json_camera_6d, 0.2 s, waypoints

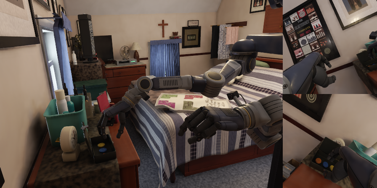R -117 159 739, -12 99 5, -92 -9 -37, 38, tips 15 20 124, 24 73 126, 6 73 125, -10 40 67, -21 39 60. L 124 112 512, -71 67 22, 67 55 50, 17, tips 15 -24 125, 15 -69 125, 6 -44 74, -10 -40 66, -21 -39 60. Camera 1365, -5 -95 -29
{"right": {"position": [-0.117, 0.159, 0.739], "rotation": [0.362, 0.092, -0.928, -0.925, -0.089, -0.369], "gripper": 0.038, "thumb": [0.015, 0.020, 0.124], "index": [0.024, 0.073, 0.126], "middle": [0.006, 0.073, 0.125], "ring": [-0.010, 0.040, 0.067], "little": [-0.021, 0.039, 0.060]}, "left": {"position": [0.124, 0.112, 0.512], "rotation": [-0.213, -0.504, 0.837, 0.671, 0.547, 0.500], "gripper": 0.017, "thumb": [0.015, -0.024, 0.125], "index": [0.015, -0.069, 0.125], "middle": [0.006, -0.044, 0.074], "ring": [-0.010, -0.040, 0.066], "little": [-0.021, -0.039, 0.060]}}

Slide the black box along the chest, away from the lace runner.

{"right": {"position": [-0.113, 0.169, 0.742], "rotation": [0.362, 0.092, -0.928, -0.925, -0.089, -0.369], "gripper": 0.038, "thumb": [0.015, 0.020, 0.124], "index": [0.024, 0.073, 0.125], "middle": [0.006, 0.073, 0.125], "ring": [-0.010, 0.040, 0.066], "little": [-0.021, 0.039, 0.060]}, "left": {"position": [0.124, 0.113, 0.512], "rotation": [-0.214, -0.504, 0.837, 0.671, 0.547, 0.501], "gripper": 0.017, "thumb": [0.015, -0.024, 0.125], "index": [0.015, -0.069, 0.125], "middle": [0.006, -0.044, 0.074], "ring": [-0.010, -0.040, 0.066], "little": [-0.021, -0.039, 0.060]}}
